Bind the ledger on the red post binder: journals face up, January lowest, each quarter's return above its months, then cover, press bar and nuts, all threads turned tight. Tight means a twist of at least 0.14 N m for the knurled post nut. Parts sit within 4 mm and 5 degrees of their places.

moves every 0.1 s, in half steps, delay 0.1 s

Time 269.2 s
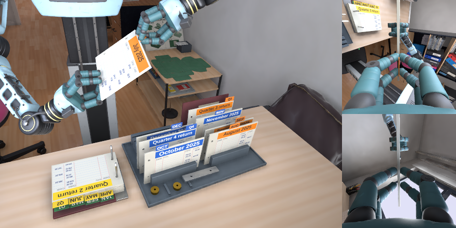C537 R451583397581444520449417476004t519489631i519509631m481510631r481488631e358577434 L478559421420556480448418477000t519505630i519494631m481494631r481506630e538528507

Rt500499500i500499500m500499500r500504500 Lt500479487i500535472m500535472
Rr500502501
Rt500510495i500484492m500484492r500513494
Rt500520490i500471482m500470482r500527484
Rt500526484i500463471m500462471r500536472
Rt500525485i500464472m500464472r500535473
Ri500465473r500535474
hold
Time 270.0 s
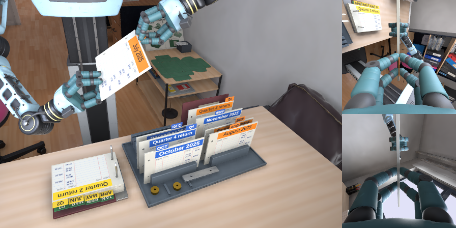C537 R451583397581444520449417476000t519492630i519506631m481506631r481492630e358577434 L478559421420556480448418476000t519506630i519494631m481494631r481506631e538528507

Lt500489494i500520488m500520488r500480488
L499498503t500501500i500501500m500499500r500499500
L502496504t500502500i500498500m500498500r500502500
L504494505t500504500i500496500m500496500r500504500
L519482507t500508500i500492499m500492499r500508499
L539468512502500499500t500508500i500491499m500491499r500508499
R497498504500502500500 L546454514509494496500t500505501i500494500m500494500r500506500
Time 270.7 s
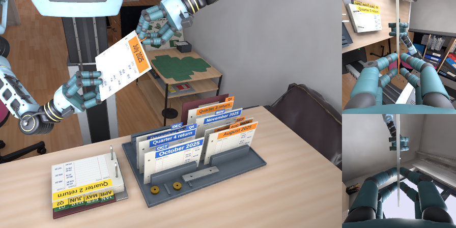C537 R451583397581444520449417476000t519492630i519506631m481506631r481492630e358577434 L480558422420556480448418477005t519510630i519489631m481489631r481510631e538527508

R495496504501504502500 L538446511522486490500
R486500502500514504500 L513448500539472479500t500501501
R472506502501530511500 L482456484559456470500e492458446
R456524501500550520500 L452478465572440459500i500501500
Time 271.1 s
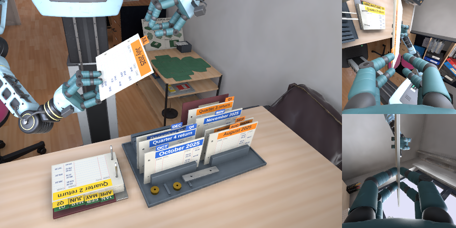C537 R451583398582445518449417478000t519492630i519506631m481506631r481492630e356578434 L487551423424562481447423465016t519516631i519483631m481484631r481516631e538526509

R440546504502570528500 L426510447575428453500
R429574505503582534500 L411548434572418451500
R426606506503590539500 L404584428564410448500
R426634508502594541500 L401620425556406445500e410450343
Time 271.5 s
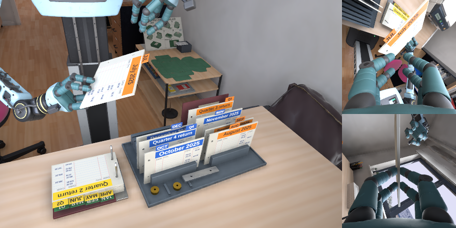C537 R443590397589457487456411494000t519492630i519506631m481506631r481492630e337584445 L478551416447584488454460421016t519516631i519484631m481483631r481516631e534517493

R428660507502596541500 L400652424548402442500e379462334
R427668506502596541500 L398684424537402443500e352490331
R427666506504598542500 L400712424525404441500e323530336
R432646506505592539500 L401728427515418448500e307576355
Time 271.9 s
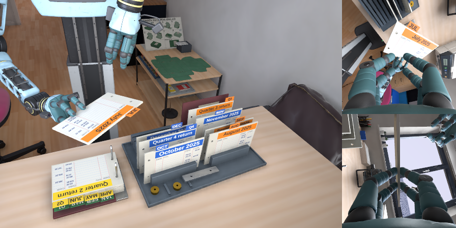C537 R432613396578476442478403511000t519492630i519506631m481506631r481492630e335594471 L462574403481598498496497400015t519516631i519484631m481483631r481516631e517510466

R440620509506582535500 L406730432508438461500
R456588510504564527500 L419702445501460475500
R474554510504544518500 L437656461
R488528508502526510500 L458602478
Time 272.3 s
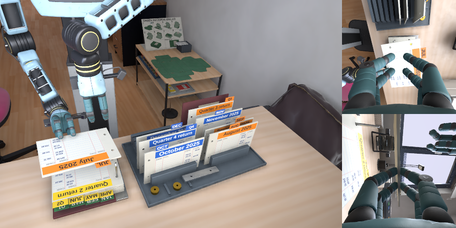C537 R421634395547489412504401514000t519492630i519506631m481506631r481492630e353597491 L448610391506600505535502406015t519516631i519484631m481483631r481516631e487525445

L478554491
R500504504 L491524500497500499500
L496510502
hold
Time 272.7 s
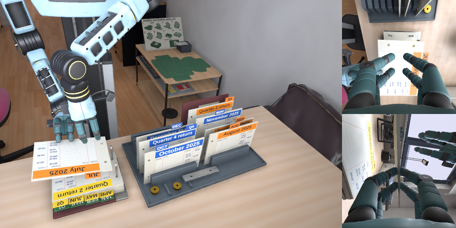C537 R419638396537492407510401512000t519492630i519506631m481506631r481492630e358597494 L443623388508600504538501408015t519516631i519484631m481483631r481516631e477535444

hold
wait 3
Rt500523487i500464472r500534475 L502498504
R503498501 L504498503
L506498504
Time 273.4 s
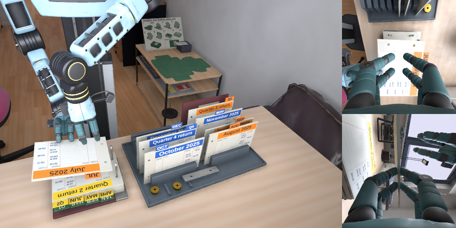C537 R419638396537492407510401512000t519492630i519506631m481506631r481492630e359597494 L443623388508600503538500408015t519516631i519484631m481483631r481516631e476536444

hold
hold
hold
hold
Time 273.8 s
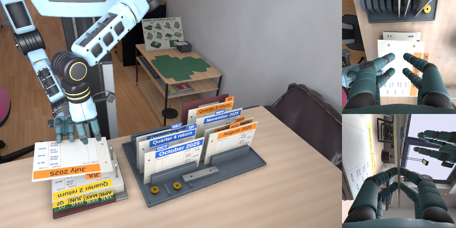C537 R419638396537492407510401512000t519492630i519506631m481506631r481492630e359597494 L444623388508600503538500408015t519516631i519484631m481483631r481516631e477535444

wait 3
R507500506497498499500
R516502510495498498500
R527506514495496498500
R535510517494496496500
R529510515
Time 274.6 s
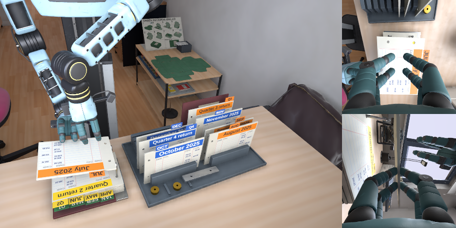C537 R422639397538490408509401514000t519492630i519506631m481506631r481492630e360597492 L444623388508600503538500408015t519516631i519484631m481483631r481516631e477535444

R519512511495498498500
R510516506
R504524503
R501524502
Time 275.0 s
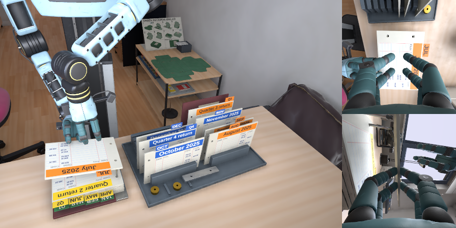C537 R425641399539488409508402517000t519492630i519506631m481506631r481492630e363597489 L444623388508600503538500408015t519516631i519484631m481483631r481516631e477535444

R501520502
R499512503
R499506503
Rm500464471
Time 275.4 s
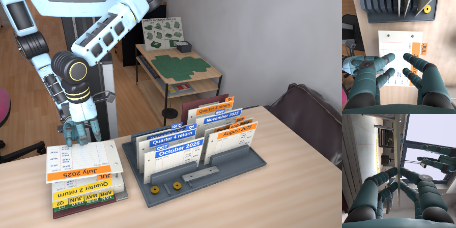C537 R425645399539487409508402517000t519492630i519506631m481506631r481492630e365597486 L444623388508600503538500408015t519516631i519484631m481483631r481516631e477535444

hold
hold
R501502502502500499500 L501472502
R501506502503500501500 L506446504
R501516502505500502500 L527442510
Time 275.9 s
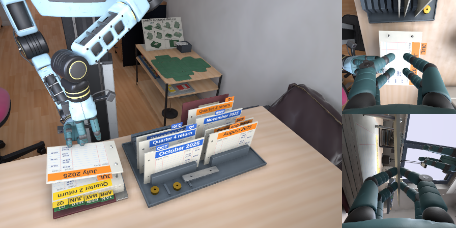C537 R426645398539488409508402516000t519492630i519506631m481506631r481492630e365597486 L444621388508600503538500408015t519516631i519484631m481483631r481516631e477535444

R501524502506500504500 L556454520499500503500
R501532502508502503500 L600474530499498503500
R501534502509502505500 L639486541499498503500
R504532503508502503500 L667494549500498504500
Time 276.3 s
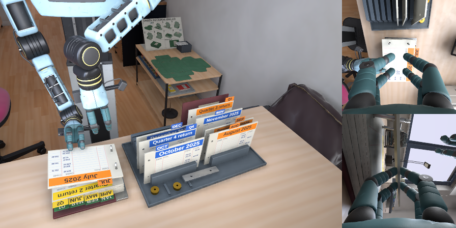C537 R425650398538492408510401512000t519492630i519506631m481506631r481492630e367597484 L454614390507600502539499408015t519516631i519484631m481483631r481516631e487527445

R504526503508500503500 L679498555500498504500
R502518504 L684500557500498504500
R501510502i500464471r500533476 L687500558
R501504502 L688498557499498503500
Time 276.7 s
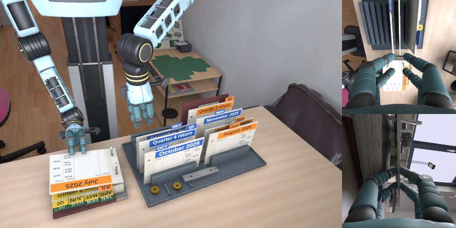C537 R426654398538496408511401508000t519492630i519506631m481506631r481492630e369596481 L483614398505600502540500408015t519516631i519484631m481483631r481516631e509523456

L687498558499498503500
L687500558499496503500e579526597
L686500556e564530594
L688500557499498503500e549528581
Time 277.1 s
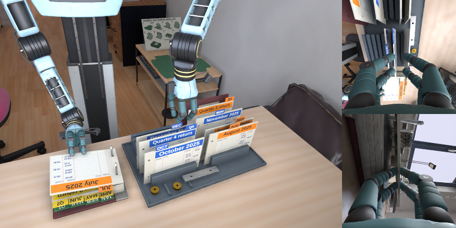C537 R426655398538497408511401508000t519492630i519506631m481506631r481492630e369596481 L514614407502600501541500409015t519516631i519484631m481483631r481516631e525524472

L686502556499498503500
L676512554
L658522549498498501500
L622534538
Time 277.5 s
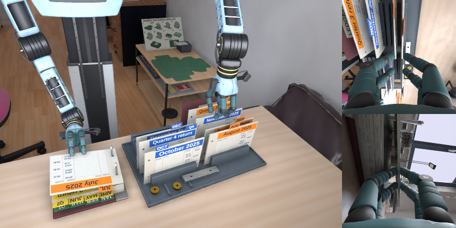C537 R426655398538497408511401508000t519492630i519506631m481506631r481492630e369596481 L544615416500600500542500409015t519516631i519484631m481483631r481516631e533529484

L583540525
L544536514499498498500
L518526505
L504514500
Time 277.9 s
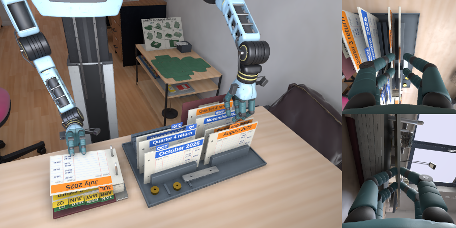C537 R426655398538497408511401508000t519492630i519506631m481506631r481492630e369596481 L558621420499600500543500410015t519516631i519484631m481483631r481516631e533533485

L498506501
hold
hold
hold
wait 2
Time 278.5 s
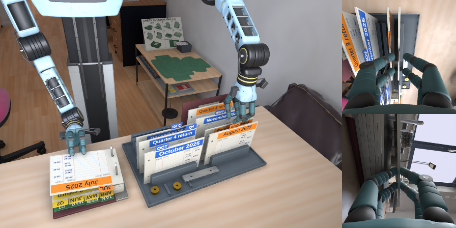C537 R426655398538497408511401508000t519492630i519506631m481506631r481492630e369596481 L558623420500600500543500410015t519516631i519484631m481483631r481516631e532534484

L496498502
hold
L496498502
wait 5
R498498501500500500500
hold
hold
hold
Rt500514494i500475485m500475485r500522488 L498506501t500495500i500504500m500504500r500496500
Rt500502499i500495498m500495498r500504498 L499518503500502500500
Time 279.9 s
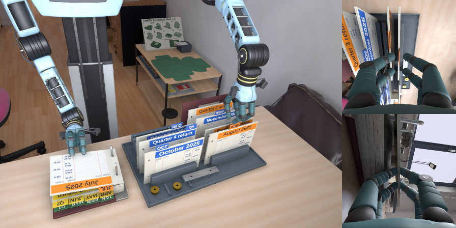C537 R426655398538497407511401508000t519492630i519506631m481506631r481492630e369596481 L558623420500600500543500410015t519516631i519484631m481483631r481516631e532534484

R497498504t500498500i500502500m500502500r500498500 L501534502m500504500
R494498505t500497500i500504500m500504500r500496500 L499544503t500495498i500508498m500507498r500493498
R475498508t500495500i500508500m500508500r500495500 L498540501t499500500i500501500m500502500r500499500
R454498511t500493500i500508499m500508499r500494500 L497528504t500501500
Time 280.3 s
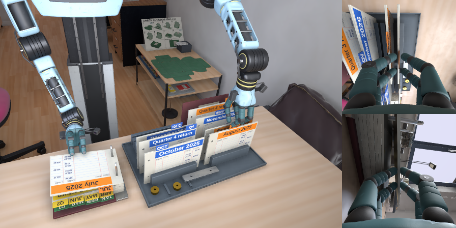C537 R425655398538497408511401508003t519489630i519509631m481509631r481489631e369596481 L558628420500600500542500409006t519511631i519489631m481488631r481512630e531537482

R437498512t500496501m500506500r500496500 L496512502r500502501
R432498515i500503500r500497500
R446498512r500499500
R464500508r500501500
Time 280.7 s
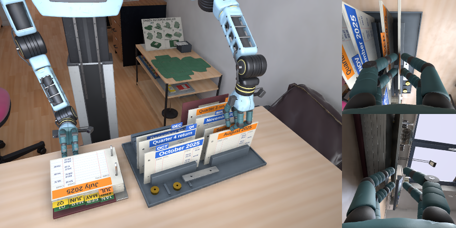C537 R417654400538497408511401508016t519484631i519516631m481516631r481482631e362597486 L558631420500600500542500409006t519512631i519489631m481489631r481511631e530539481

R482500504i500499500r500502500
L498500501
hold
R496498502
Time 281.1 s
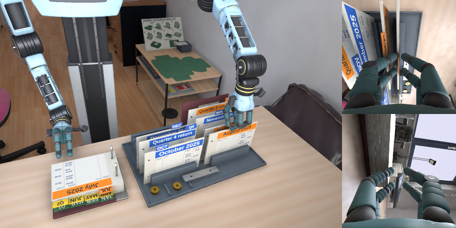C537 R413655401538497408511401508016t519484631i519516631m481516631r481483631e359597488 L559631420500600500542500409006t519512631i519489631m481489631r481512631e530539481

hold
hold
hold
R498480501t500495500i500505500m500505500r500495500 Lt500495500i500504500m500504500r500496500
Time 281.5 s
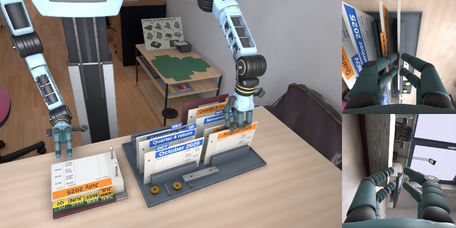C537 R413654401538497408511401508015t519484631i519516631m481516631r481484631e359597488 L558631420500600500542500409006t519512631i519489631m481489631r481512631e530539481

R498460501500498500500
R500440500499496498500 Lt500495500i500504500m500504500r500496500
R502432499498492496500 Lt500496500i500505500m500504500r500496500
R506438499498486492500 Lt500499499i500501499m500501499r500499499
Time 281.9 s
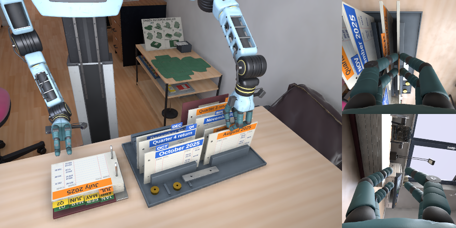C537 R413650401539497408511401508024t519480631i519520631m481520631r481480631e356597492 L558632420500600500542500409000t519508631i519492631m481492631r481508631e530539481

R513450498498480490500 Lt500490494i500516492m500516492r500485492
R516456497498474487500 L498494501t500481488i500529481m500528481r500472482
R520456495498468486500 L498484501t500475484i500536472m500535473r500465473
R523450493498462481500 L496458502i500535473r500466474
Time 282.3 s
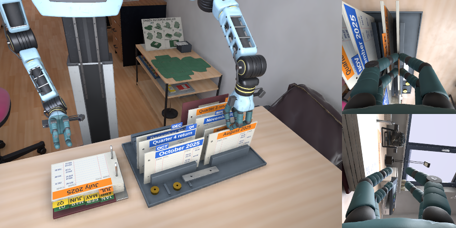C537 R415640401547495412506401509025t519479631i519521631m481521631r481479631e349596494 L558631420500600500542500409000t519506630i519493630m481494630r481506630e530539481

R526444494497458479500 L497424504t500477485m500534474
R532436494497452475500 L496380502r500467475
R536428492496446473500 L499344503
R540422492497438470500 L496318502
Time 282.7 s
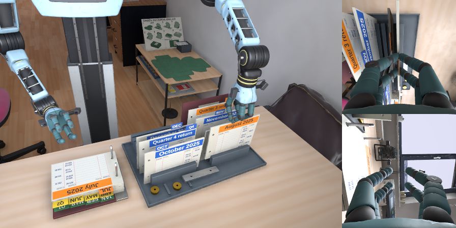C537 R421632400565487425492401510025t519479631i519521631m481521631r481479631e339596486 L558621420500600500542500409000t519505630i519494630m481494630r481506630e533534485

R544416490496434469500 L496308502
R545414488496430469500 L495322503501502502500e505442520
R545412488496430469500 L487346502500506504500
R545414488496430469500 L462388500497522512500
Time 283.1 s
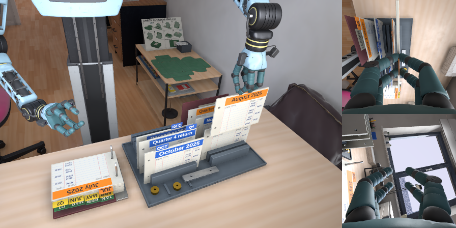C537 R429618399583473451472404505025t519479631i519521631m481521631r481479631e333592467 L558592420500600499542499409000t519505629i519494630m481494630r481506630e535524492

R546416489497434470500 L432428497493540523500
R542422491496438473500 L396462492486566535500
R540428492497444475500 L366480488477584544500
R534436493496450478500 L346484487466596549500
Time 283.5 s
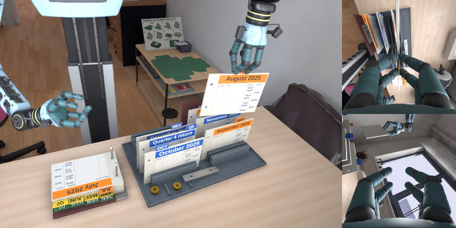C537 R437604397589458484456410493025t519479631i519521631m481521631r481479631e339587449 L549578419489599496524499403000t519505629i519494630m481494630r481506630e536520495

R531442494497458479500 L334476486455600550500
R527450496499464483500 L329464486444598551500
R522458496499470485500 L328450486437594550500e503512512
R517466499498476487500 L329438486429590547500t500478486e502506504
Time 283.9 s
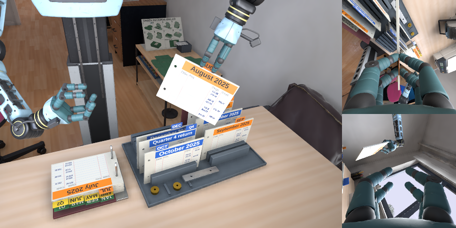C537 R442595396585447507449416482025t519479631i519521631m481521631r481479631e351583440 L523575416460591489473477406000t519505629i519494630m481494630r481506630e537523498

R513474498498480492500 L331432485422584546500
R507480501499486494500 L343436486422574541500
L362446488429560536500
R501492502 L399460492445542528500
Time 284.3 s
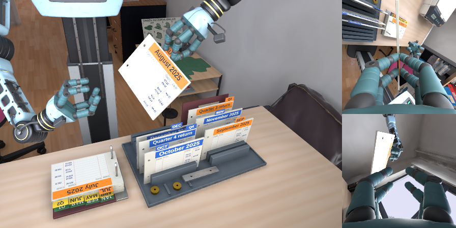C537 R445590396580442518447419476025t519479631i519521631m481521631r481479631e360580436 L496565413433572483446436445000t519505629i519494630m481494630r481506630e537524499

L434474496463526520500
L464486499
hold
hold
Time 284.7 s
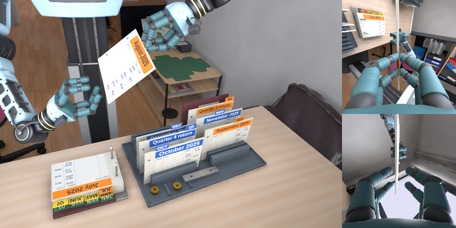C537 R445589396579442519447419475025t519479631i519521631m481521631r481479631e362579436 L483559411421559481447420473000t519505629i519494630m481494630r481506630e537526498

hold
L496498502498500501500
hold
hold
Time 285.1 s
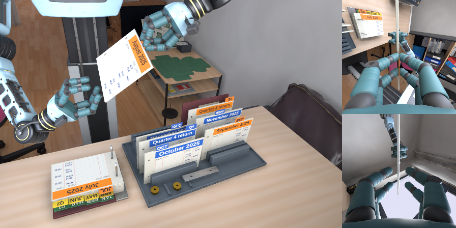C537 R446589396579442519447419475025t519479631i519521631m481521631r481479631e362579436 L482559411420557481447419475000t519505629i519494630m481494630r481506630e537526498

hold
hold
hold
R493498503
hold
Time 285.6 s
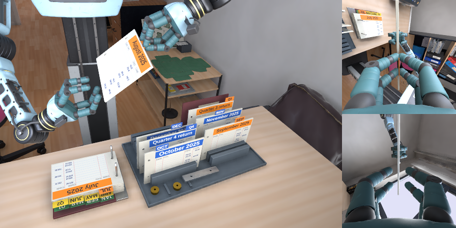C537 R445589396579442519447419475025t519479631i519521631m481521631r481479631e362579436 L482559411420557480447419475000t519505629i519494630m481494630r481506630e537526498

hold
hold
hold
Lt499478487i500535472
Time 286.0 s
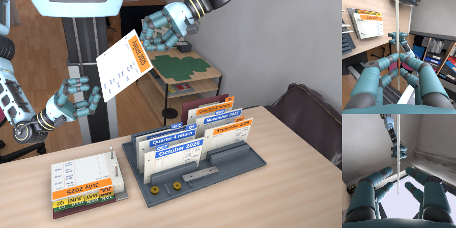C537 R445589396579442519447419475025t519479631i519521631m481521631r481479631e361579436 L482559411420557480447419475000t519505629i519494630m481494630r481506630e537526498

hold
hold
R504494505501498497500t500505500i500495500m500495500r500505500
R513490509
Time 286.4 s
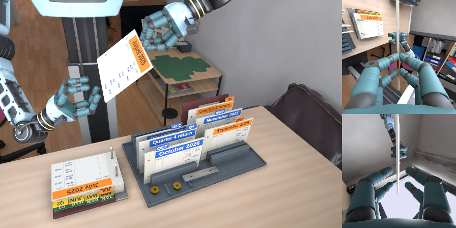C537 R445589396579442519447419475025t519479631i519521631m481521631r481479631e361579436 L482559411420557480447419475000t518505630i519494630m481494630r481506630e537526498

R527480511503498496500t500505500i500495500m500495500r500505500
R535474514t500505500i500495500m500495500r500505500
R535472512t500505500i500495500m500495500r500505500
R525478510t500505500i500495500m500495500r500505500
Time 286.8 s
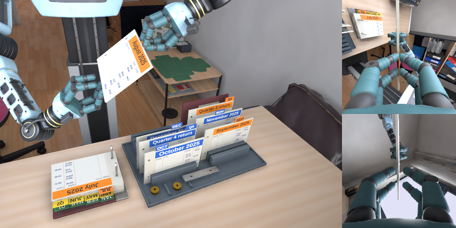C537 R450586397578440519446420473013t519486631i519515631m481515631r481485631e363579436 L482559411420557480447419475000t518505630i519494630m481494630r481506630e537526498

R514486507t500505500i500495500m500495500r500505500
R504492505t500505500i500495500m500495500r500505500
Rt500505500i500495500m500495500r500505500
Rt499500500i500498500m500499500r500505500
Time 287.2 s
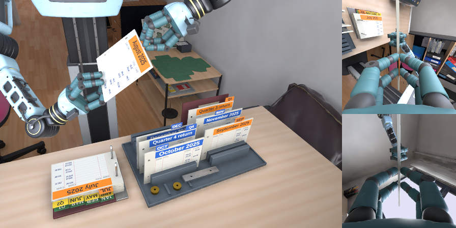C537 R453584398578440519445421473002t519491631i519510631m481510631r481490631e363579436 L482559411420557480448419475000t518505630i519494630m481495630r481506630e537526498

Rt500505498i500493497m500492497r500507497 L496498502
Rt500515492i500478488m500477488r500521488
Rt500524485i500466476m500465476r500533476
Rt500526484i500464473m500463472r500535473
Rt500525484
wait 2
Rt500524485 Lt500489494i500520488m500519489r500481489
L499496503t501500500i500501500m500501500r500501500
L504494503t500502500i500498500m500498500r500502500
L509490505t500504500i500496500m500496500r500504500
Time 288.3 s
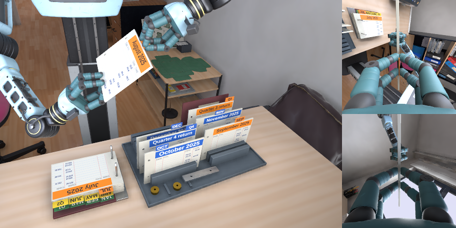C537 R453584398578440519445421474000t519493630i519508630m481508631r481493630e363579436 L482559411420557480448419475000t519506630i519493630m481494630r481507630e537526498

L528476509t500507500i500493500m500493500r500507500
L544460514504498498500t500508500i500492500m500491500r500507500
R495496503500502500500 L544448514516490492500t500506501i500494501m500494501r500505501
R492498502499506503500 L528444509531480485500
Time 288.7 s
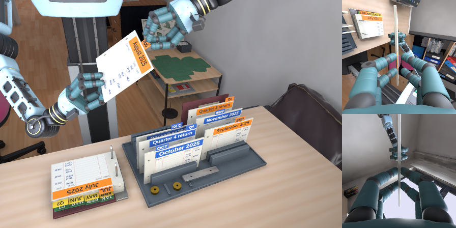C537 R453584398578440519446420473000t519494630i519508631m481508631r481493630e363579436 L486556412420557480448419475010t519513630i519487631m481487631r481513630e537526500

R479502501500520509500 L496450495550464474500i500499500
R463512502501538517500 L463464482565448465500r500501500
R446532503501560526500 L429494467572432457500e469436420
R431556504500576533500 L409530457573422452500e453430401
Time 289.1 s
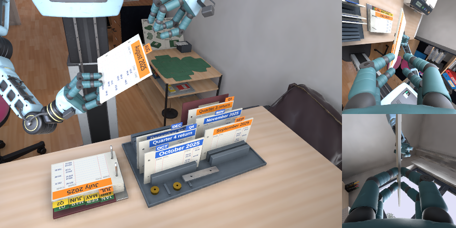C537 R451585398582444511447418479000t519494630i519508631m481508631r481494630e355582438 L489549412431570483446434448016t519516631i519484631m481484631r481516631e536521497

R423586506501588539500 L396570449566414449500
R423614506502592541500 L393606447561408447500
R425642505503594543500 L390640446551402445500
R425662505503596543500 L390672446543400442500
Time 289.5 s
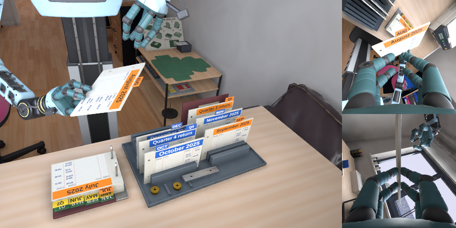C537 R440598397587461471459409500000t519494630i519508631m481508631r481494630e336589455 L474558404460591491467477408016t519516631i519484631m481484631r481516631e527510479

R425664505503596543500 L390706446533404443500e335518348
R425654505503596543500 L390728446521412446500
R432630506504588540500 L395732450510430455500
R444604509506576535500 L404718457502452468500
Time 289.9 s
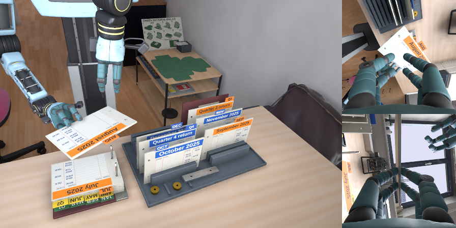C537 R428623396567479429486402515000t519494630i519508631m481508631r481494630e343597482 L457589395494600502517503402016t519516631i519484631m481484631r481516631e502512454

R462570509505556524500 L426670469500472482500
R478542510503536516500 L448618483
R490520507 L470566492
hold
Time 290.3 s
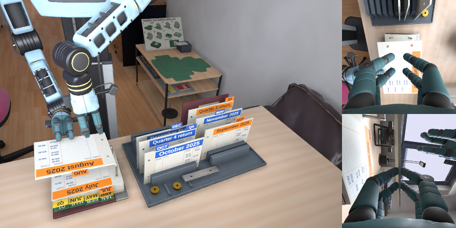C537 R419637396541489410507401515000t519494630i519508631m481508631r481494630e358597493 L445619388508600505538502408016t519516631i519484631m481484631r481516631e478531444

L495514503
hold
hold
hold
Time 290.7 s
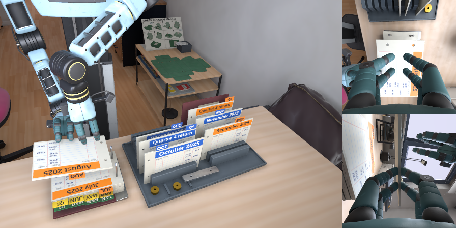C537 R419638396538491408509401514000t519494630i519508631m481508631r481494630e360596494 L443623388508600504539501408016t519516631i519484631m481484631r481516631e475534444

Rt500523486i500464472m500463471
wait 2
R501498502
R503498501 L504498503
hold
R503498501
